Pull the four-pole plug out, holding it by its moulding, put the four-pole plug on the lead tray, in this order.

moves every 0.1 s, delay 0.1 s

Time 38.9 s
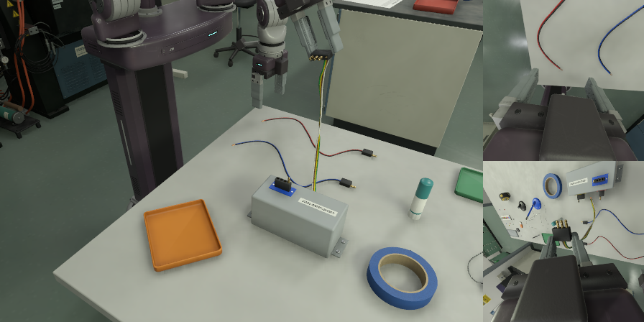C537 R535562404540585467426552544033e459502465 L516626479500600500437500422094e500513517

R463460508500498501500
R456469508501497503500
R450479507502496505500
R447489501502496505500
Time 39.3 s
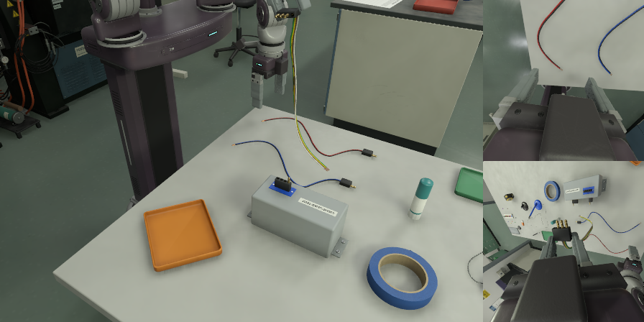C537 R515546407539587469423549541033e443491473 L516626479500600500437500422094e500513517

R447496492501496505500
R451499481499496504500
R454499471496496503500
R459499464494497501500
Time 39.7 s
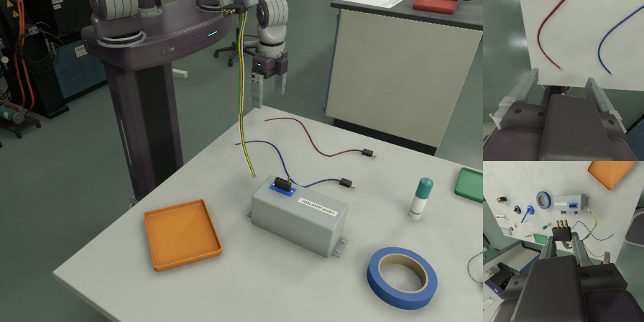C537 R497545402537588470419546536033e435488475 L516626479500600500437500422094e500513517

R462499461494497500500
R463499459493497500500
R465501459493497500500
R467511461495498501500
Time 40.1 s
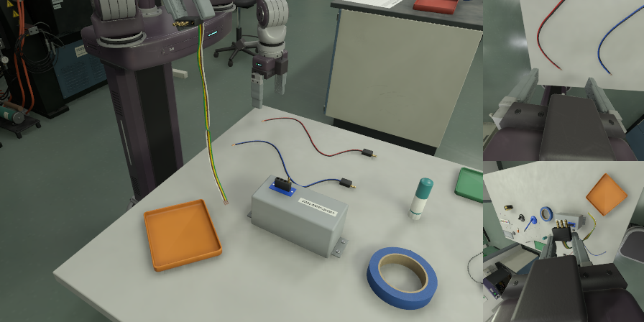C537 R479546382539585464417549527033e430490467 L516626479500600500437500422094e500513517

R470522465497498502500
R479536476501498504500
R488547488504499505500
R495554497506500506500
